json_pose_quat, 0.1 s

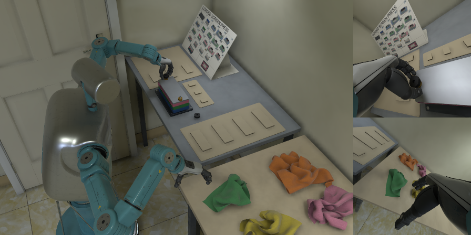R 474 -370 194, 0 0 -100, 100 0 0, 96, tips 15 -12 123, 21 106 124, 4 106 125. L 515 437 109, -1 0 -100, -75 -67 1, 40, tips 15 -20 124, 24 -74 125, 7 -74 125. Base. Camera 273 -1202 1318, 13 72 -68, 98 -20 -2
{"right": {"position": [0.474, -0.370, 0.194], "rotation": [0.000, 0.707, 0.707, 0.000], "gripper": 0.096, "thumb": [0.015, -0.012, 0.123], "index": [0.021, 0.106, 0.124], "middle": [0.004, 0.106, 0.125]}, "left": {"position": [0.515, 0.437, 0.109], "rotation": [0.002, 0.913, -0.409, -0.002], "gripper": 0.040, "thumb": [0.015, -0.020, 0.124], "index": [0.024, -0.074, 0.125], "middle": [0.007, -0.074, 0.125]}, "base": [0.000, 0.000, 0.000]}

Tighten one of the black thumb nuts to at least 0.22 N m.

{"left": {"rotation": [-0.001, 0.984, -0.180, -0.004], "middle": [0.007, -0.073, 0.125]}}
